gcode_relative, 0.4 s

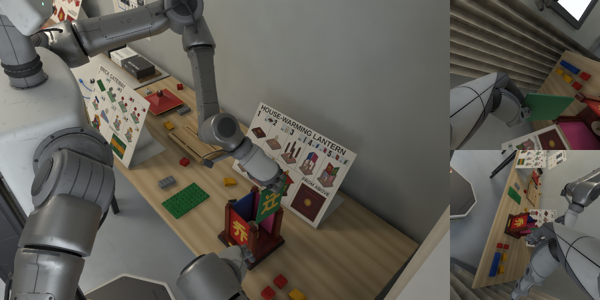R 289 -432 333, 42 -31 -85, 37 92 -15, 104, tips 9 -10 133, 25 112 135, 7 113 135, -11 113 131. L 520 -222 313, 51 3 -86, -15 99 -6, 0, tips 18 -44 132, 18 -57 133, 7 -48 68, -11 -46 60. Base. Camera 61 -699 1031, 40 63 -67, 85 -53 1

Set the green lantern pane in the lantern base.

T2 G91 G1 X2.5 Y1.1 Z-13.7
